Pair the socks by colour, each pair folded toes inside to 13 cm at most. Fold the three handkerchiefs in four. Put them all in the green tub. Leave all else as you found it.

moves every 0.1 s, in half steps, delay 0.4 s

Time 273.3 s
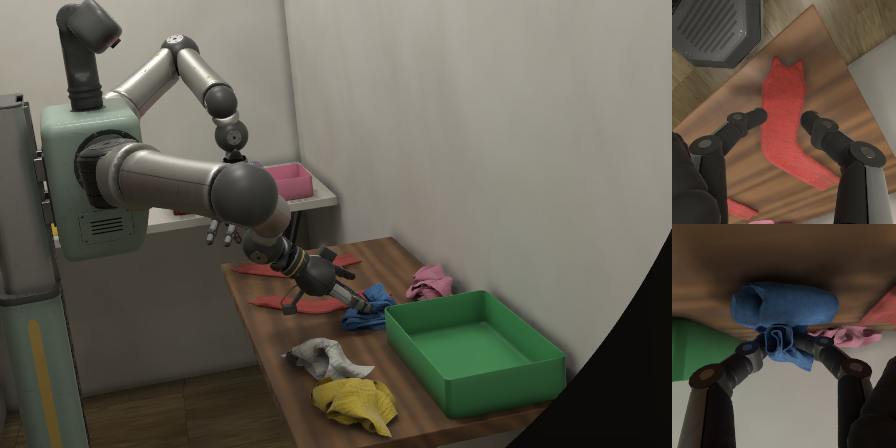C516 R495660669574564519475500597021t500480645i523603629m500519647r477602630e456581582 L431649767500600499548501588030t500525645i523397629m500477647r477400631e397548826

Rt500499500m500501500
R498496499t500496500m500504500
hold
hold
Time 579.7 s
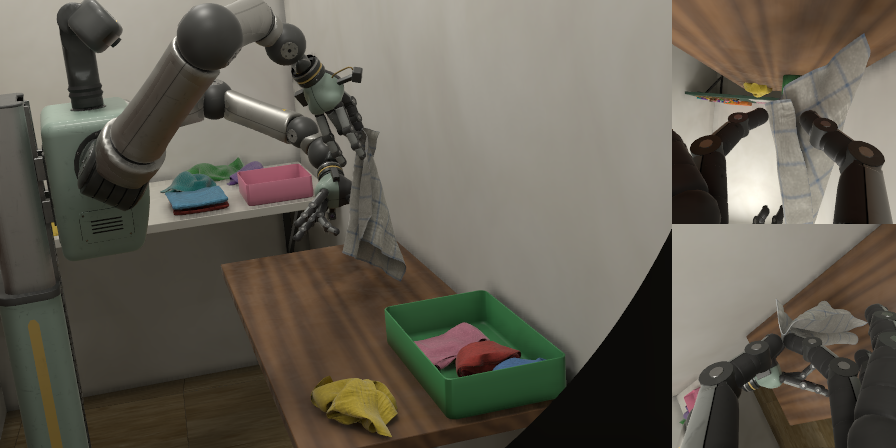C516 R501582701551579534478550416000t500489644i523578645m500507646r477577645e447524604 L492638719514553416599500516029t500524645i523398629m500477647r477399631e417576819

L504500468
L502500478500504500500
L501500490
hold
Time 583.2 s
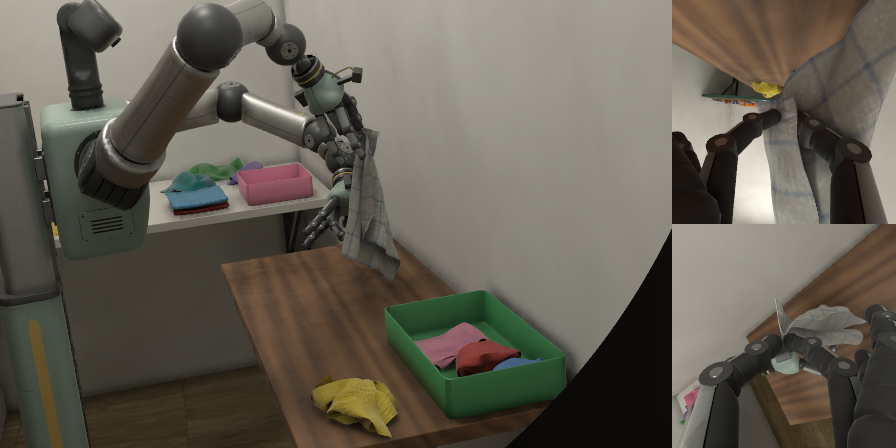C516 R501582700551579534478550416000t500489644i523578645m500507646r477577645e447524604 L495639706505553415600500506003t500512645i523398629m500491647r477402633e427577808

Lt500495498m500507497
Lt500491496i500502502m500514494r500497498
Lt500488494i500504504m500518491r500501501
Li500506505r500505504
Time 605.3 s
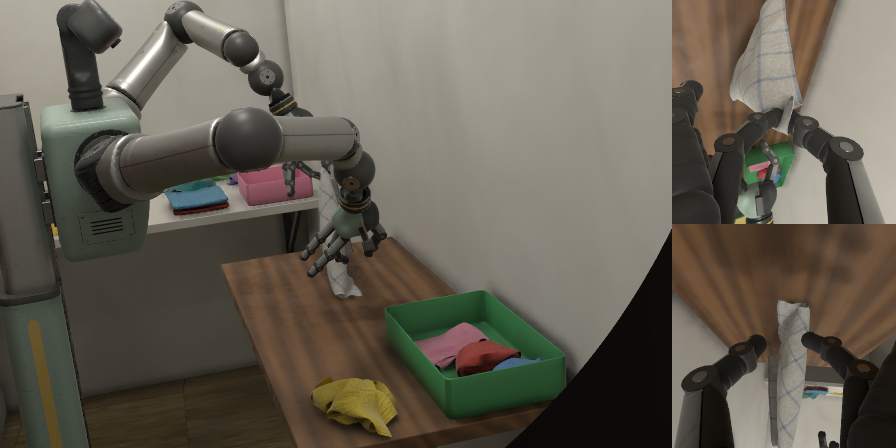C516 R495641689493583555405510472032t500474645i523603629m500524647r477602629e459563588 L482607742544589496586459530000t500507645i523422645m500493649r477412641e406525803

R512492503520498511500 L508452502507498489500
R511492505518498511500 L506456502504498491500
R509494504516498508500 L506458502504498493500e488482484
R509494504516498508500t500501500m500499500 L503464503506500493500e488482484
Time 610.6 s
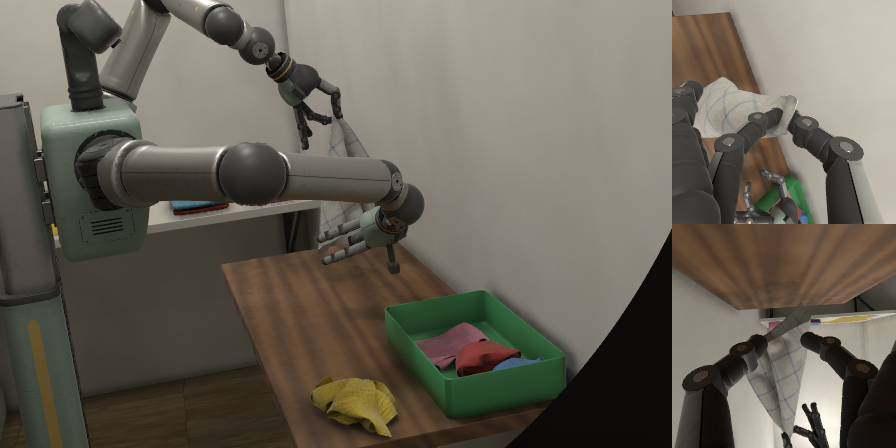C516 R503637691474553581405500470030t500475645i523603629m500523647r477602629e459574586 L491581745561571535579444475000t500507645i523422645m500493649r477412641e400506770

L502500507532514502500e504496460
L503500505532514502500
L501500504530514504500
L502500507530514504500
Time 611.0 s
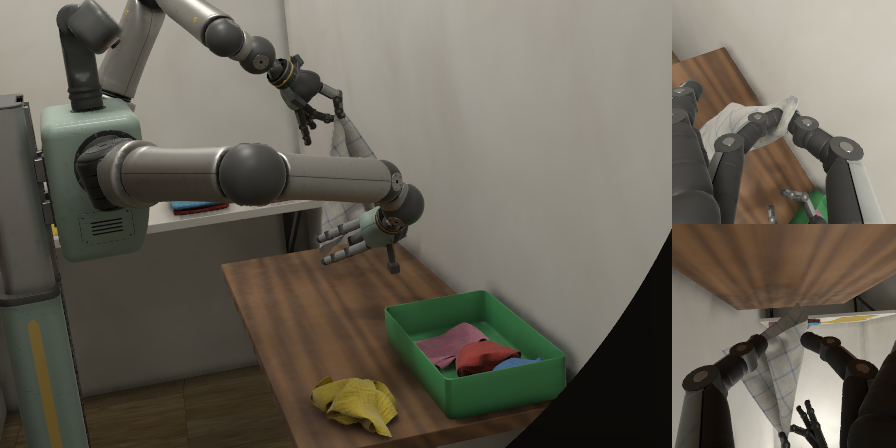C516 R503637691474553581405500470030t500475645i523603629m500523647r477602629e459574586 L492581746565563544576454454000t500507645i523422645m500493649r477412641e400505763

L502500509529514501500
L500502506527512501500
L500500506526512503500
L501500504524512502500
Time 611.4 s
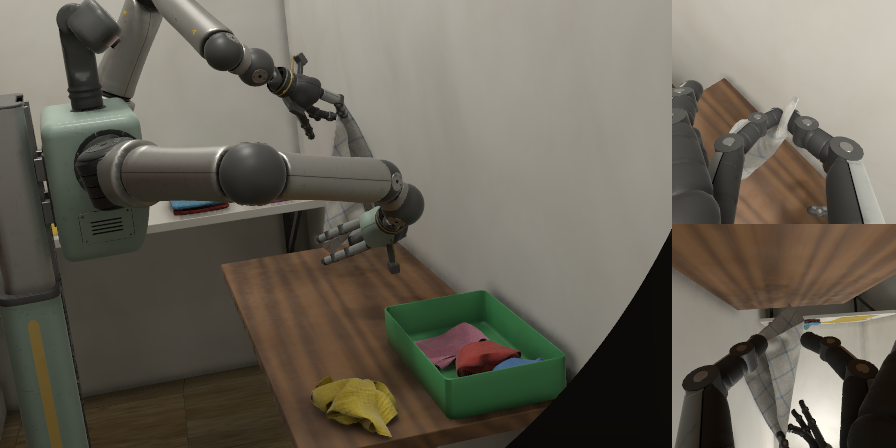C516 R502637691474553581405500470030t500475645i523603629m500523647r477602629e459574586 L493581748568553550571469437000t500507645i523422645m500493649r477412641e400504755

L500500506522510502500e511508488
L500500506520508501500
L501500504518508503500
L499498504516508502500
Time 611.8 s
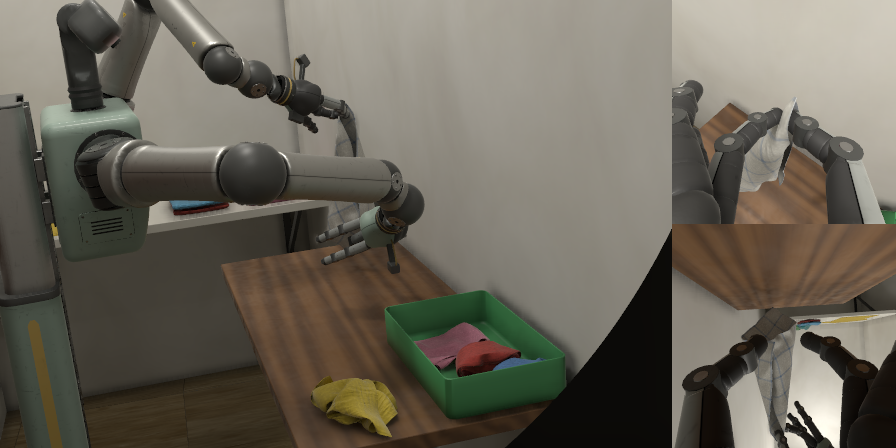C516 R502637691474553581405500470030t500475645i523603629m500523647r477602629e459574586 L495581749573542553564486424000t500507645i523422645m500493649r477412641e401505750

L499498504512506501500
L497500503506504500500
hold
L498498501
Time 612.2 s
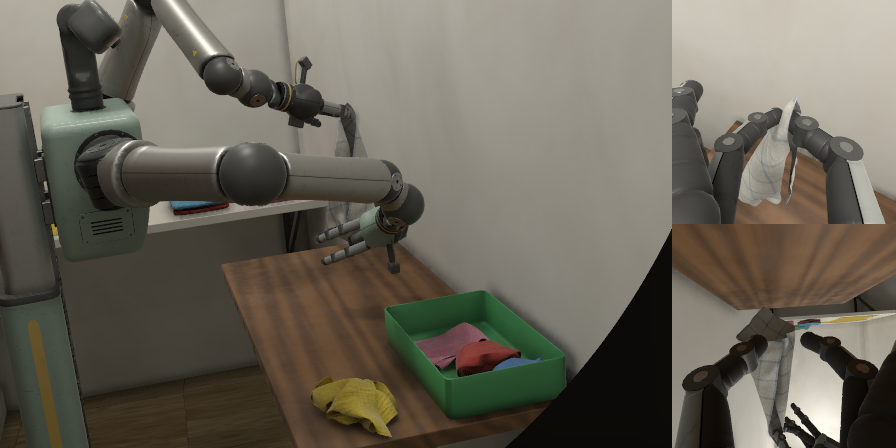C516 R503637691474553581405500470030t500475645i523603629m500523647r477602629e459574586 L495581750575537554560496420000t500507645i523422645m500493649r477412641e402506748

hold
hold
hold
hold
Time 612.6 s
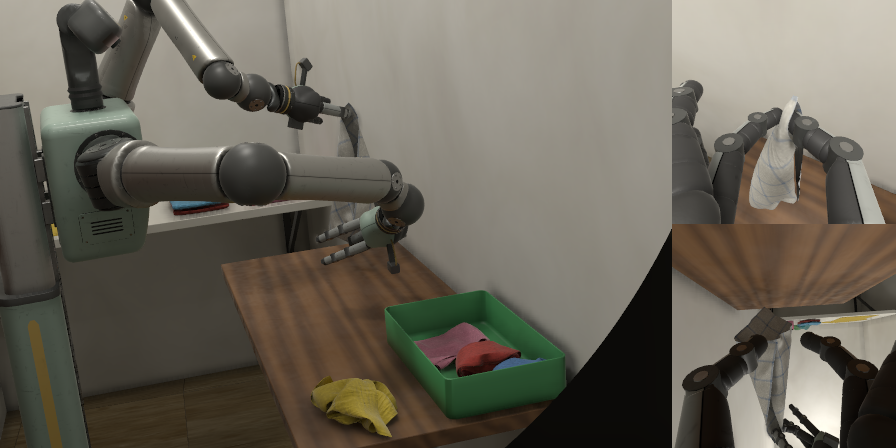C516 R502637691474553581405500470030t500475645i523603629m500523647r477602629e459574586 L496581750577534554558500418000t500507645i523422645m500493649r477412641e402506748

hold
hold
hold
hold
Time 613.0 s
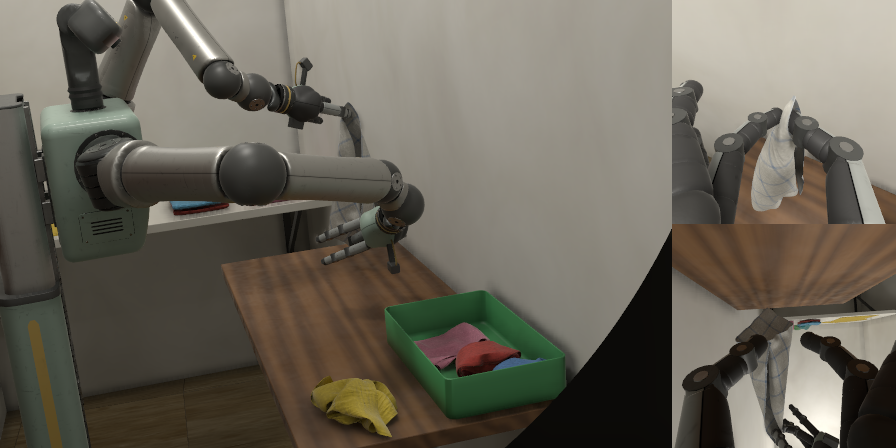C516 R503637691474553581405500470030t500475645i523603629m500523647r477602629e459574586 L496581750577534554558500418000t500507645i523422645m500493649r477412641e402506748

hold
hold
hold
hold
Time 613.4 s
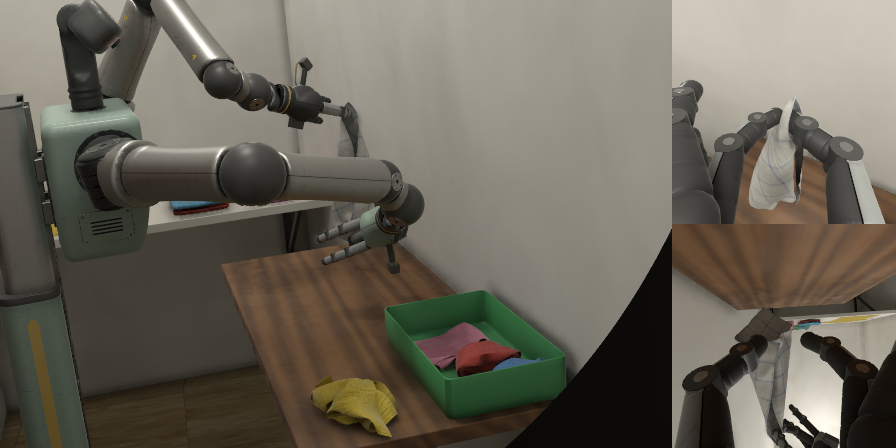C516 R503637691474553581405500470030t500475645i523603629m500523647r477602629e459574586 L496581750577535554558500418000t500507645i523422645m500493649r477412641e402506748

hold
hold
hold
hold
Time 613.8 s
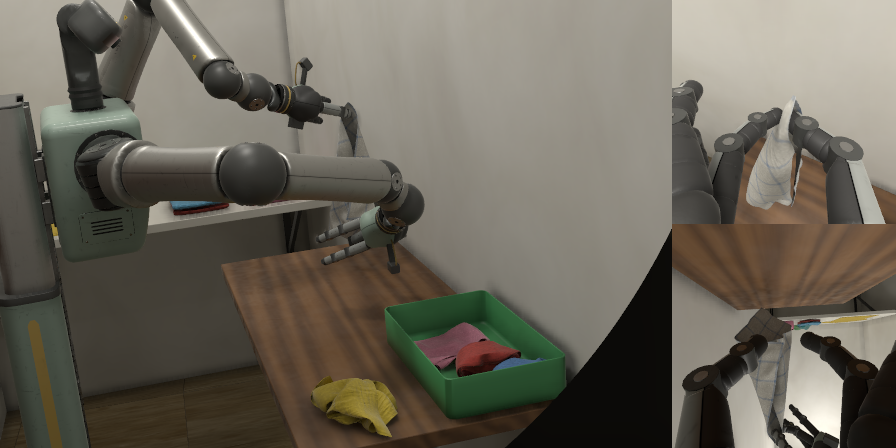C516 R502637691474553581405500470030t500475645i523603629m500523647r477602629e459574586 L496581750577535554558500418000t500507645i523422645m500493649r477412641e402506748

hold
hold
hold
hold
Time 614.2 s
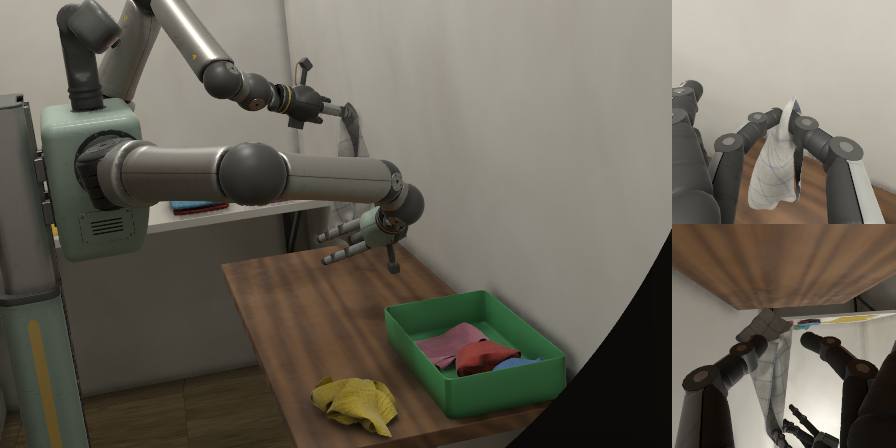C516 R502637691474553581405500470030t500475645i523603629m500523647r477602629e459574586 L496581750577535554558500418000t500507645i523422645m500493649r477412641e402506748

hold
hold
hold
hold
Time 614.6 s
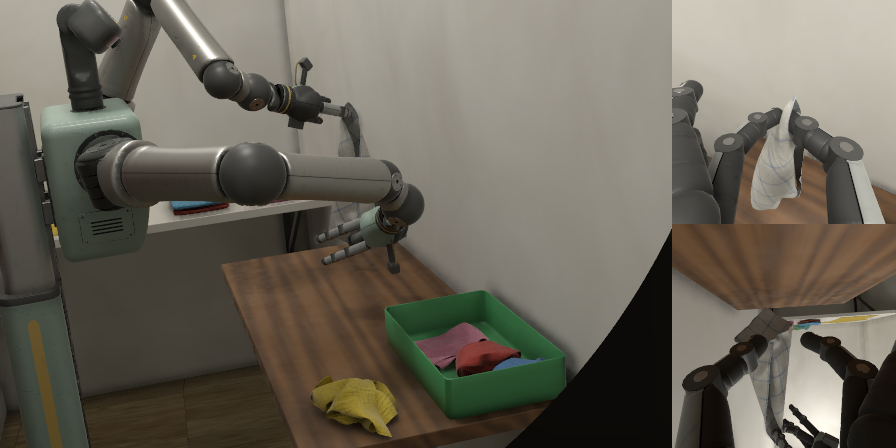C516 R502637691474553581405500470030t500475645i523603629m500523647r477602629e459574586 L496581750577535554558500418000t500507645i523422645m500493649r477412641e402506748

hold
hold
hold
hold
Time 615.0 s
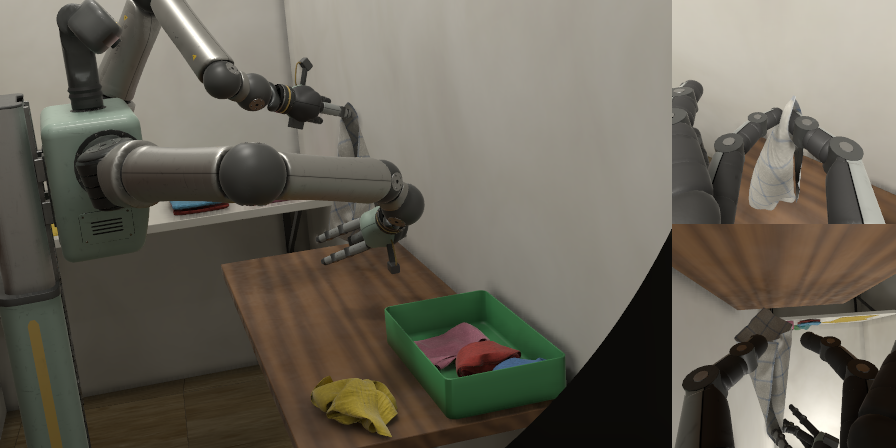C516 R502637691474553581405500470030t500475645i523603629m500523647r477602629e459574586 L496581750577535554558500418000t500507645i523422645m500493649r477412641e402506748

hold
hold
hold
hold
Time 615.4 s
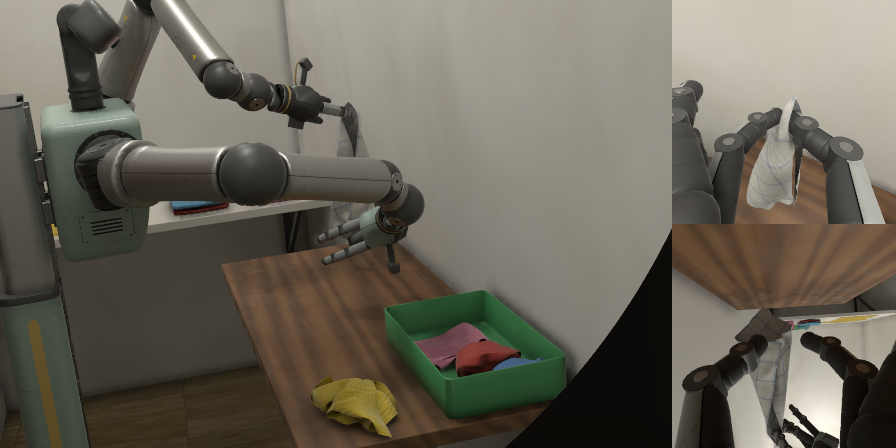C516 R503637691474553581405500470030t500475645i523603629m500523647r477602629e459574586 L496581750577535554558500418000t500507645i523422645m500493649r477412641e402506748

hold
hold
hold
hold
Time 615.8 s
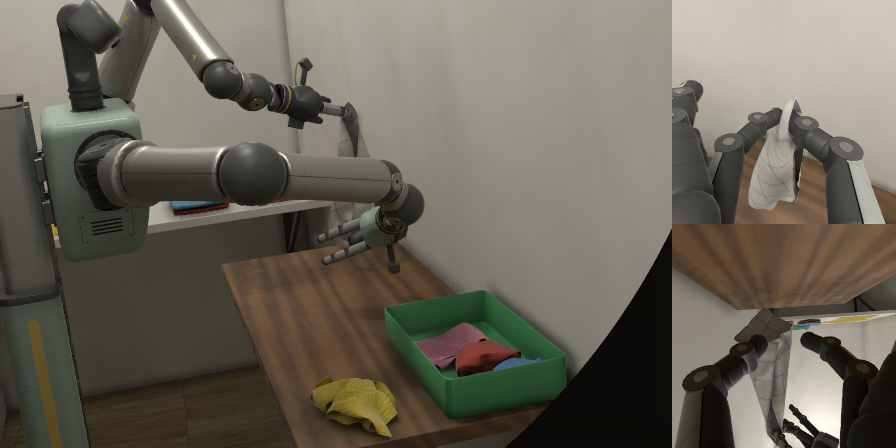C516 R502637691474553581405500470030t500475645i523603629m500523647r477602629e459574586 L496581750577535554558500418000t500507645i523422645m500493649r477412641e402506748

hold
L496498501495498497500
L496498501489496493500
L495498503484494492500
L495498503480492491500
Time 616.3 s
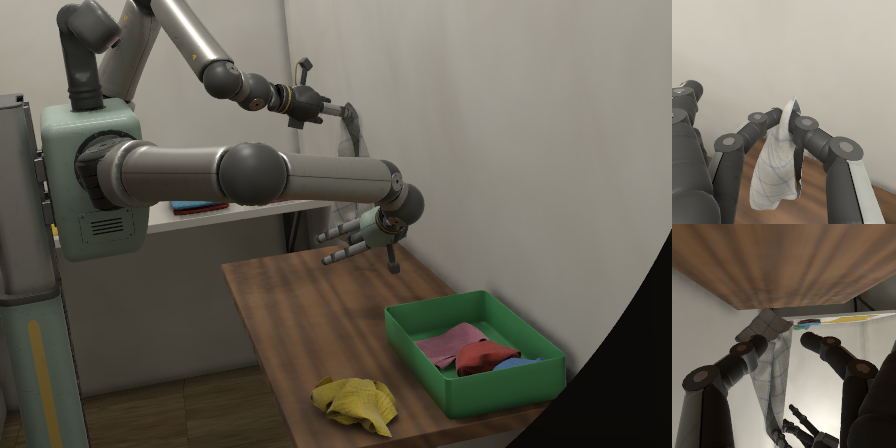C516 R502637691474553581405500470030t500475645i523603629m500523647r477602629e459574586 L496581750577535554558500418000t500507645i523422645m500493649r477412641e402506748

L495498503478492490500
L496498501476492488500
L494498500475490485500
L494498500473490485500
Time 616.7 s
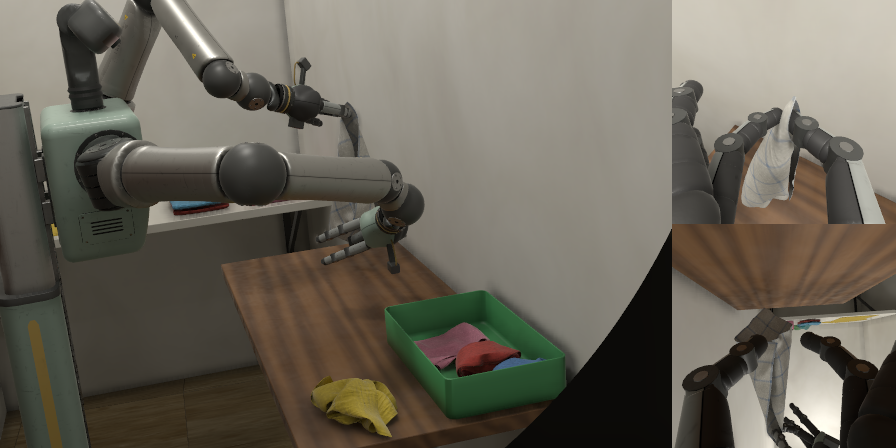C516 R503637691474553581405500470030t500475645i523603629m500523647r477602629e459574586 L495581750577536553560490421000t500507645i523422645m500493649r477412641e402506750

L496498501471490486500
L496498501469490486500
L494498500469490484500e498500516
L494498500469490484500
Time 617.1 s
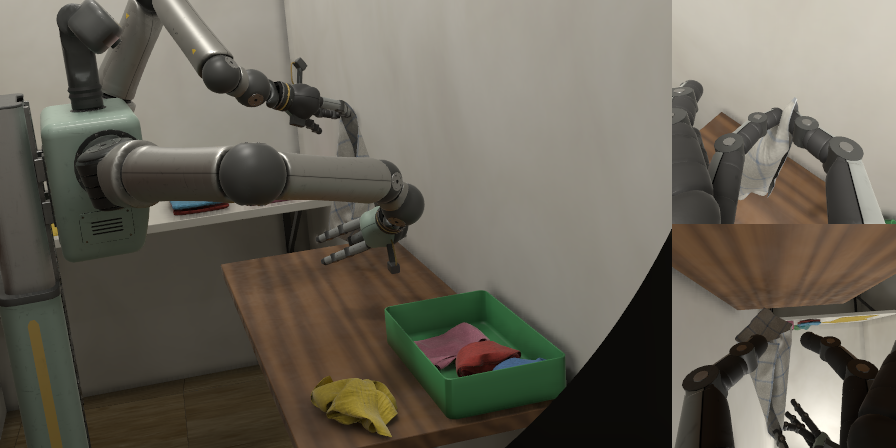C516 R502637691474553581405500470030t500475645i523603629m500523647r477602629e459574586 L495581750576538552563470429000t500507645i523422645m500493649r477412641e402506753

L494498500469488484500
L493498502469488484500
L495498503471490484500
L495498503471490486500
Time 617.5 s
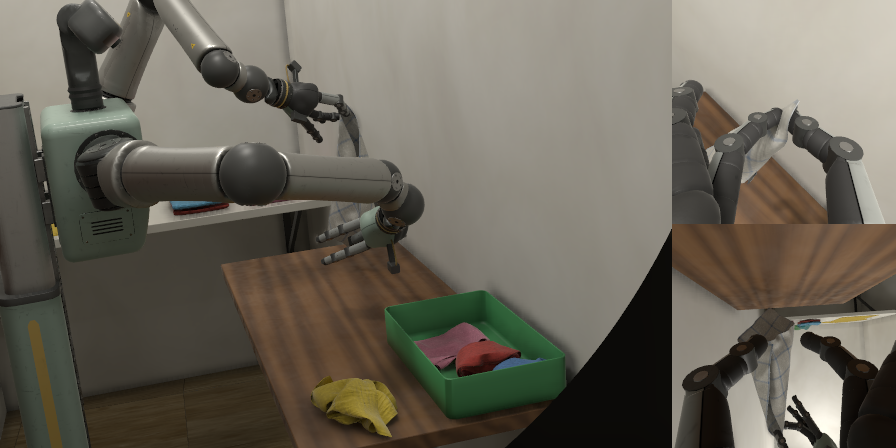C516 R503637691474553581405500470030t500475645i523603629m500523647r477602629e459574586 L494581750577541549564448443000t500507645i523422645m500493649r477412641e402505758

L494498500472490487500
L494498500476492488500
L496498501478492488500
L496498501480494489500e500500508
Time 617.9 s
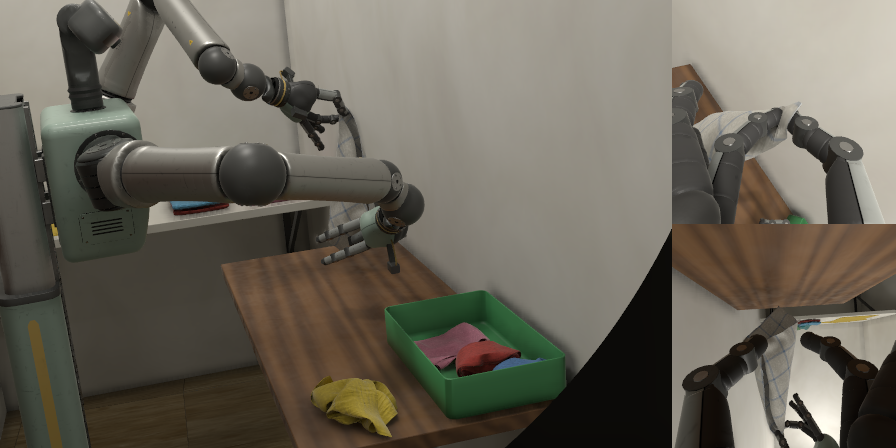C516 R503637691474553581405500470030t500475645i523603629m500523647r477602629e459574586 L494581749578543545560430463000t500507645i523422645m500493649r477412641e402506763

L496498501484494492500
L495498503486494492500
R498498501
hold
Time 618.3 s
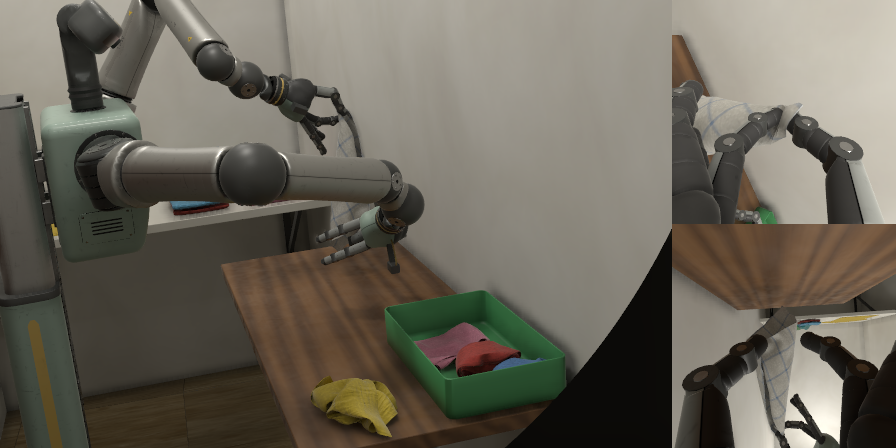C516 R502637691474553581405500470030t500475645i523603629m500523647r477602629e459574586 L493581749579544543556419480000t500507645i523422645m500493649r477412641e401506766

hold
hold
hold
hold
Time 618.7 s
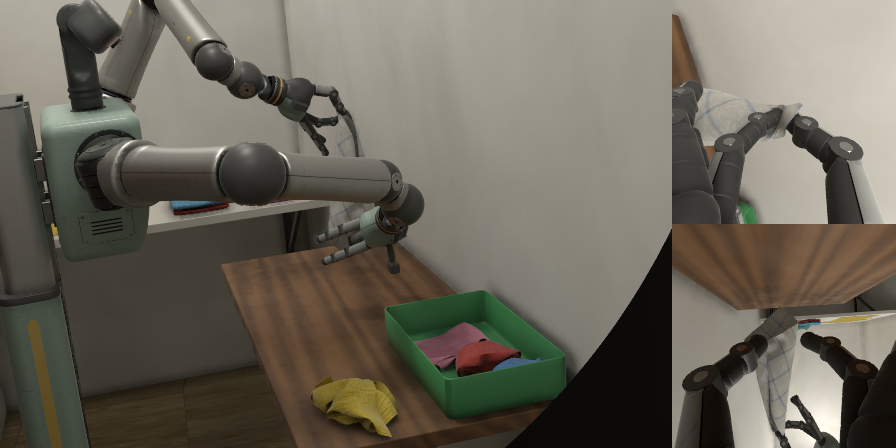C516 R503637691474553581405500470030t500475645i523603629m500523647r477602629e459574586 L493581749580544541552416488000t500507645i523422645m500493649r477412641e401506767

hold
hold
hold
hold
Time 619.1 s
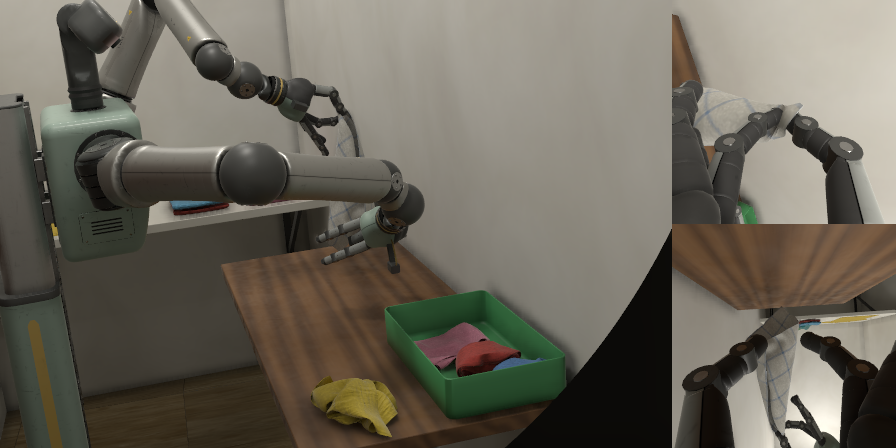C516 R503637691474553581405500470030t500475645i523603629m500523647r477602629e459574586 L493581749580544541552416488000t500507645i523422645m500493649r477412641e401506767

R497498503 L494498500495504505500
R498498506 L492498500491510510500
R498496508 L490496499488514513500
R497496510 L487496501485516517500
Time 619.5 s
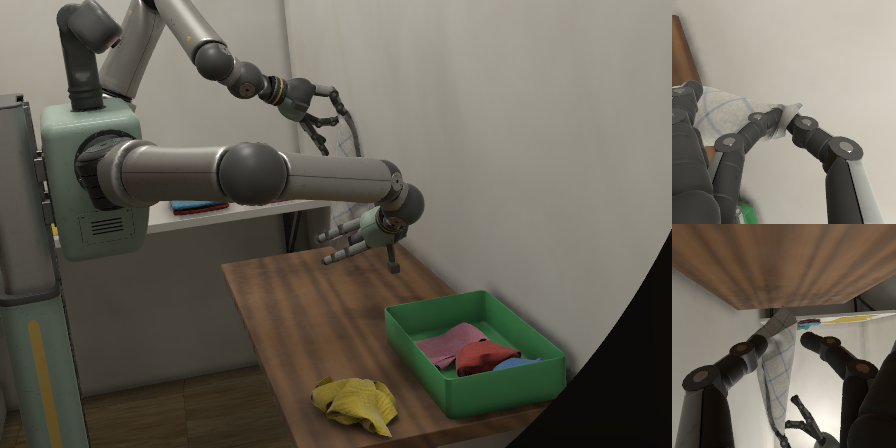C516 R503637691474553581405500470030t500475645i523603629m500523647r477602629e459574586 L493581749580544541552416488000t500507645i523422645m500493649r477412641e401506767

R497496510 L486496498482518520500
R499498510 L484496498482520522500
R499496510 L484494498481522524500
R499496510 L486494498481522524500
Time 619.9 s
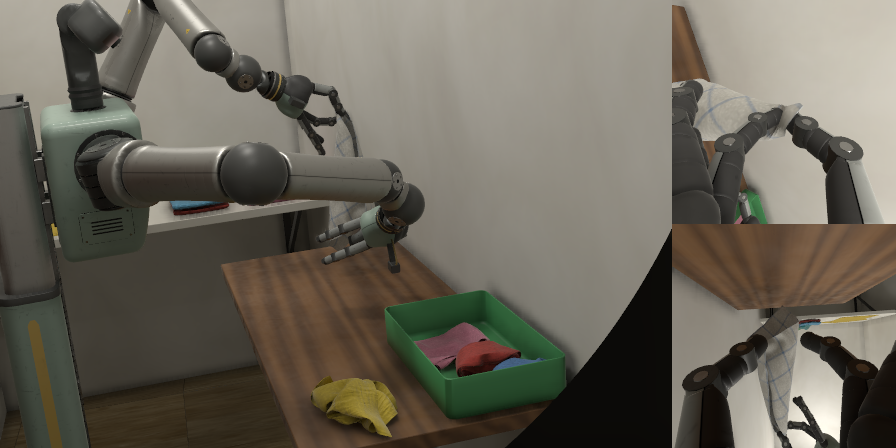C516 R503637692474553581405500470030t500475645i523603629m500523647r477602629e460574587 L492581749579553532558419489000t500507645i523422645m500493649r477412641e397507779

R499496510 L486496498481520524500e484524554
R500498508 L486496498482520522500e486522544
R498498508 L488496499482518520500
R498496508 L488496499485518519500
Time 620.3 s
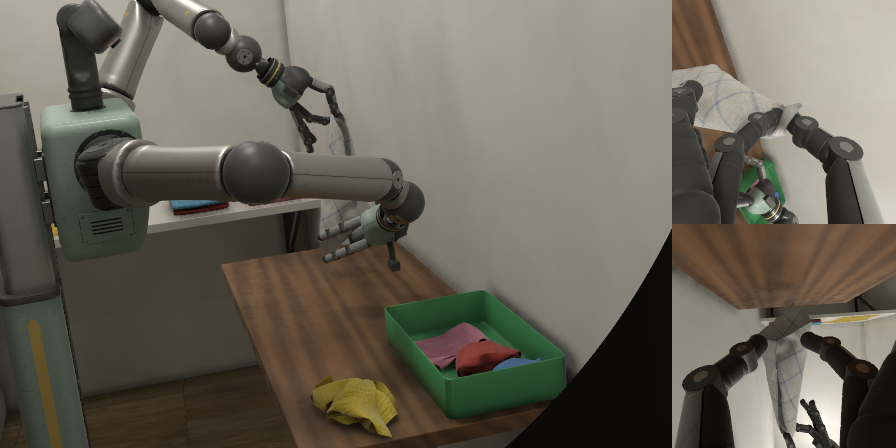C516 R503637694474553581405500470030t500475645i523603629m500523647r477602629e461574588 L489581748571569513570429490000t500507645i523422645m500493649r477412641e392511795

R498496508 L490498499487514517500
R498498506 L492500500490510514500
L494498498494506507500
hold
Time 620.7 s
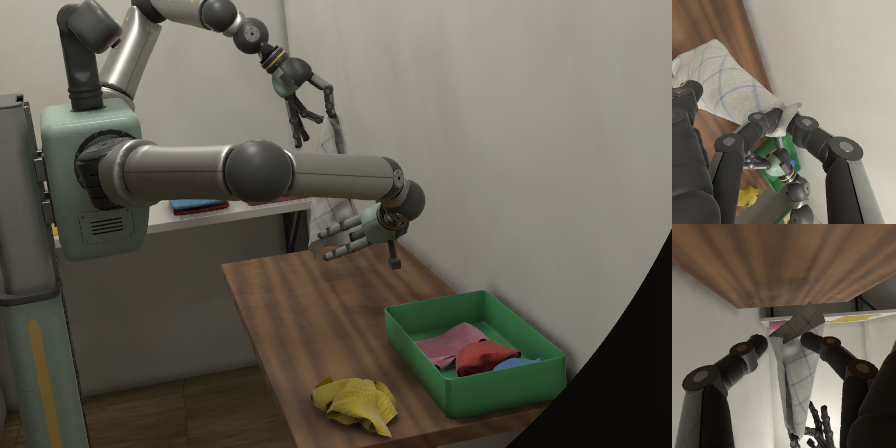C516 R503636696474553581405500470030t500475645i523603629m500523647r477602629e462574589 L487581746560580494579440488000t500507645i523422645m500493649r477412641e390516804

hold
hold
hold
hold
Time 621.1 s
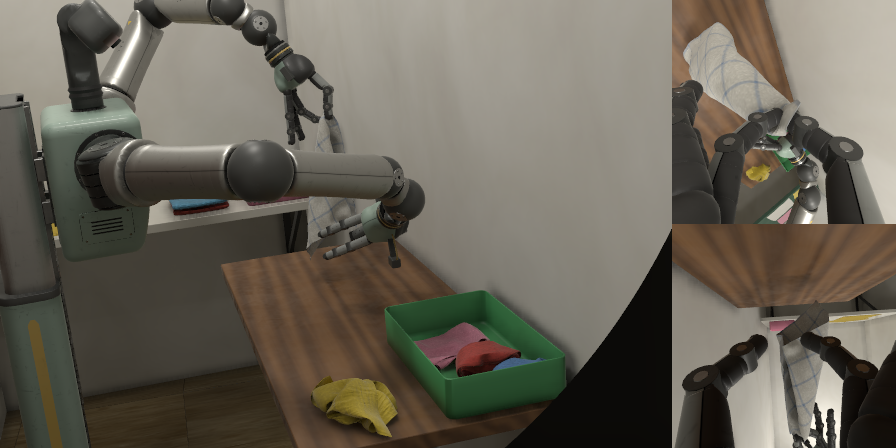C516 R503636697474553581405500470030t500475645i523603629m500523647r477602629e462574589 L485581746552584485583446486000t500507645i523422645m500493649r477412641e390517806

hold
hold
hold
hold
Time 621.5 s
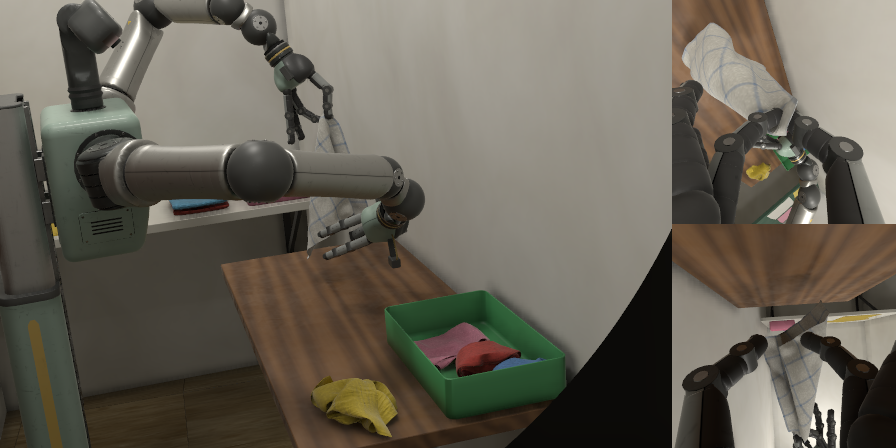C516 R503636697474553581405500470030t500475645i523603629m500523647r477602629e462574589 L485581746552584485583446486000t500507645i523422645m500493649r477412641e390517806

hold
hold
hold
hold
